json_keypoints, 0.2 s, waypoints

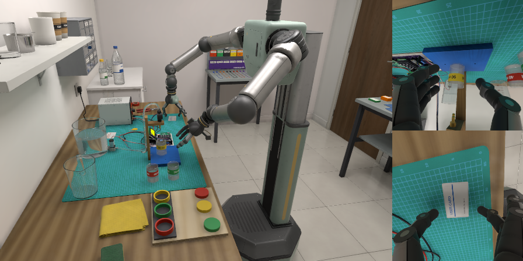R 486 -494 34, 0 0 -100, -99 12 0, 74, tips 0 -46 144, 23 92 137, 0 46 146, -23 89 139. L 489 36 97, 69 -18 -70, 24 97 -1, 69, tips 0 44 145, 23 -42 147, 0 -43 147, -23 -43 146. Base. Camera 613 1211 710, -15 -89 -42, -99 17 1
{"right": {"points": [486.9, -493.7, 154.3, 532.9, -499.7, 34.1, 439.8, -488.5, 34.5], "thumb": [0.0, -46.0, 144.0], "index": [23.0, 92.4, 137.3], "middle": [0.0, 45.6, 146.1], "ring": [-23.0, 89.2, 139.1]}, "left": {"points": [406.0, 57.8, 181.5, 499.4, 79.6, 96.8, 478.0, -6.8, 97.7], "thumb": [0.0, 44.1, 145.1], "index": [23.0, -42.4, 146.5], "middle": [0.0, -42.6, 146.8], "ring": [-23.0, -42.5, 146.4]}, "base": [0.0, 0.0, 0.000]}

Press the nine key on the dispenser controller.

{"right": {"points": [488.5, -454.7, 172.2, 538.1, -459.7, 52.3, 439.5, -449.6, 52.0], "thumb": [0.0, -48.9, 145.1], "index": [23.0, 101.4, 129.3], "middle": [0.0, 48.0, 146.4], "ring": [-23.0, 101.3, 130.1]}, "left": {"points": [405.5, 58.4, 181.5, 499.1, 80.4, 96.8, 477.5, -6.5, 97.8], "index": [23.0, -42.5, 146.5], "middle": [0.0, -43.4, 146.8], "ring": [-23.0, -42.9, 146.4]}, "base": [0.0, 0.1, 0.000]}
